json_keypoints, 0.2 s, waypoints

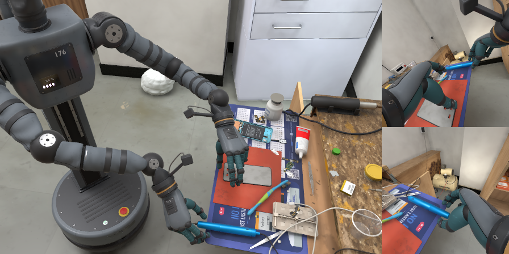R 599 147 19, 37 52 -77, 82 -58 0, 39, tips 15 20 124, 24 74 125, 6 74 125, -10 40 66, -21 39 60. L 528 287 67, 35 -25 -91, -89 22 -40, 90, tips 15 5 125, 23 -99 125, 6 -99 126, -10 -40 66, -21 -39 60. Camera 891 -103 820, -56 40 -73, 59 81 0
{"right": {"points": [554.2, 84.7, 111.6, 574.5, 164.5, 19.4, 623.0, 130.2, 19.5], "thumb": [15.1, 19.8, 123.9], "index": [23.6, 74.2, 125.3], "middle": [5.9, 74.2, 124.8], "ring": [-10.1, 40.4, 66.2], "little": [-21.4, 39.2, 59.9]}, "left": {"points": [486.1, 316.6, 176.0, 478.7, 299.0, 45.4, 576.4, 275.3, 89.1], "thumb": [14.8, 5.5, 124.6], "index": [23.3, -99.4, 125.4], "middle": [6.2, -98.9, 125.7], "ring": [-9.7, -40.1, 66.0], "little": [-21.1, -38.6, 59.9]}}

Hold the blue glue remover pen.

{"right": {"points": [554.3, 84.6, 111.7, 574.6, 164.4, 19.5, 623.2, 130.0, 19.6], "thumb": [15.2, 19.5, 123.9], "index": [23.5, 74.3, 125.4], "middle": [5.9, 74.3, 124.9], "little": [-21.2, 39.2, 60.0]}, "left": {"points": [481.2, 308.5, 174.5, 484.8, 281.5, 45.3, 581.6, 272.1, 96.9], "thumb": [14.9, 5.5, 124.6], "index": [23.4, -99.6, 126.0], "middle": [6.1, -99.9, 125.7], "ring": [-9.8, -40.1, 65.4], "little": [-20.9, -38.6, 59.9]}}
